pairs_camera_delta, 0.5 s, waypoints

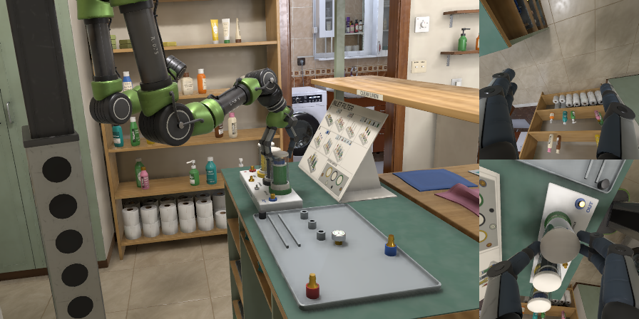R 123 -14 1307, 1 97 23, -86 13 -50, 53, tips 0 -35 145, 12 35 147, -12 35 147. L -283 -141 1705, 15 90 41, -97 7 21, 126, tips 0 75 145, 12 -74 147, -12 -74 147. Base. Camera 1345, -5 -96 -26

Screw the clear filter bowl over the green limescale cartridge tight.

R: position x=+1 y=+0 z=-1 rotation rx=+2.8 ry=+59.5 rz=+16.4 grip=-16 thumb thumb_x=+0 thumb_y=+10 thumb_z=-2 index index_x=+0 index_y=-6 index_z=-1 middle middle_x=+0 middle_y=-8 middle_z=-1 | L: position x=+0 y=+0 z=+0 rotation rx=+0.0 ry=+0.0 rz=+0.1 | base forward=+0 left=+0 turn_left=+0.0
